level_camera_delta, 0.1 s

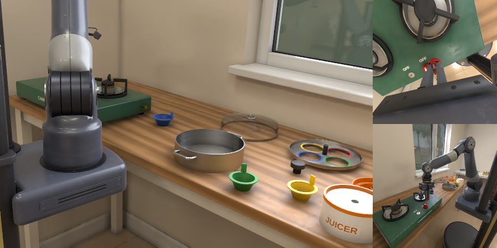R -374 352 1482, 0 100 0, 59 0 -81, 11. Base. Camera 1350, 2 33 94, 100 -5 0

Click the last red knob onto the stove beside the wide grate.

R456500530500488500489 B500500500
